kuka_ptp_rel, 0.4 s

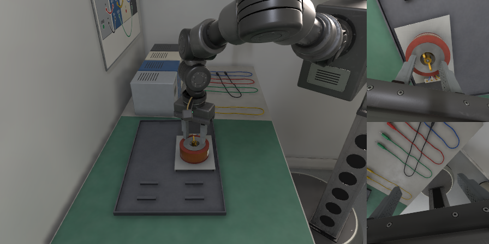R joints 148 -6 -133 101 -30 48 -158, 457 -4 274, 0 0 -100, 0 -100 0, 110. L joints 11 115 -33 126 -59 8 45, 271 566 87, 0 0 -100, 96 28 0, 46. Torso joints 656. Base. Camera -141 1035 565, 58 -59 -56, -73 -69 -3

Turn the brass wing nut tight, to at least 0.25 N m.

R: PTP_REL {A1 -0.02, A2 -0.16, A3 0.00, A4 -0.27, A5 -0.03, A6 0.21, A7 -0.03}
L: PTP_REL {A1 4.31, A2 9.85, A3 5.11, A4 5.79, A5 -0.83, A6 10.30, A7 4.87}
L: GRIP(89.8)
